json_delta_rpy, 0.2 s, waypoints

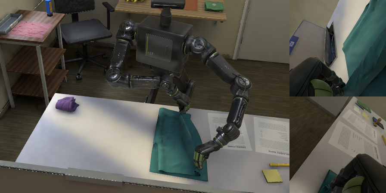R 188 211 792, -7 -2 -100, -26 96 0, 0, tips 13 39 125, 21 48 125, 3 51 126, -13 47 122, -28 49 109. L 569 436 804, 45 4 -89, -41 89 -18, 0, tips 14 -46 123, 23 -55 127, 4 -46 124, -13 -47 122, -28 -49 109. Base. Camera 1703 622 2027, -74 -32 -60, -42 91 4

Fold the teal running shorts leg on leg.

{"right": {"position": {"x": 2.3, "y": -7.7, "z": 16.1}, "rotation": {"roll": -0.3, "pitch": 0.7, "yaw": -0.2}, "thumb": {"thumb_x": 10.6, "thumb_y": 50.2, "thumb_z": -33.5}, "index": {"index_x": -4.0, "index_y": -26.6, "index_z": -15.3}, "middle": {"middle_x": 1.8, "middle_y": -15.7, "middle_z": -9.2}, "ring": {"ring_x": 0.1, "ring_y": 0.4, "ring_z": -0.2}, "little": {"little_x": 0.2, "little_y": 0.5, "little_z": -0.2}}, "left": {"position": {"x": 3.2, "y": -12.2, "z": 31.9}, "rotation": {"roll": 0.7, "pitch": 0.0, "yaw": 0.0}, "thumb": {"thumb_x": 9.0, "thumb_y": -43.9, "thumb_z": -31.9}, "index": {"index_x": -5.2, "index_y": 34.2, "index_z": -17.7}, "middle": {"middle_x": 1.7, "middle_y": 10.0, "middle_z": -6.3}, "ring": {"ring_x": 0.0, "ring_y": 0.1, "ring_z": 0.0}, "little": {"little_x": 0.1, "little_y": 0.0, "little_z": 0.0}}, "base": {"forward": -0.1, "left": 0.6, "turn_left": 0.0}}
